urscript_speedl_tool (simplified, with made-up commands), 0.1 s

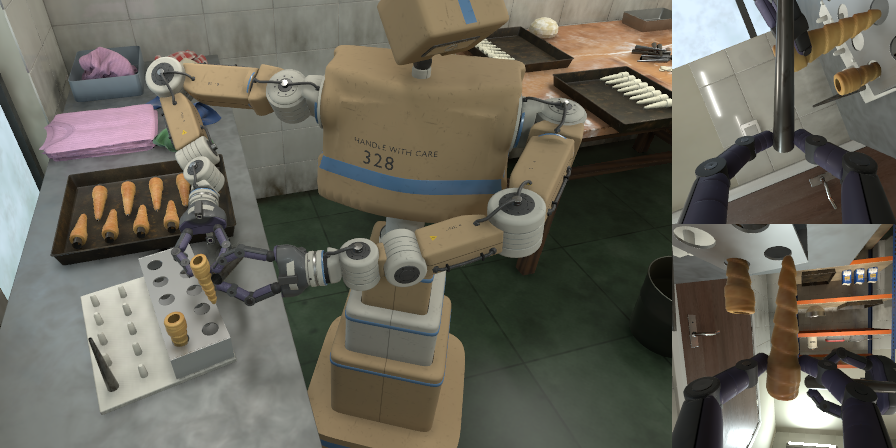R -250 671 688, 14 23 -96, 99 -9 12, 24, tips 0 -21 146, 0 20 146. L -191 616 612, -99 13 0, 12 94 -31, 15, tips 0 16 146, 0 -16 146. Base. Camera 863, 0 63 77, 100 0 0

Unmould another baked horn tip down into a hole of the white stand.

right: speedl(in_tool([0.006, 0.000, 0.147, 0.24, -0.26, -0.10]), a=5)
right: rq_move(235)
right: set_thumb([0.000, 0.000, 0.000])
right: set_index([0.000, 0.000, 0.000])
left: speedl(in_tool([0.000, 0.000, 0.000, 0.00, 0.00, 0.00]), a=5)
left: rq_move(255)
left: set_thumb([0.000, 0.000, 0.000])
left: set_index([0.000, 0.000, 0.000])
set_base([0.000, 0.000, 0.00])
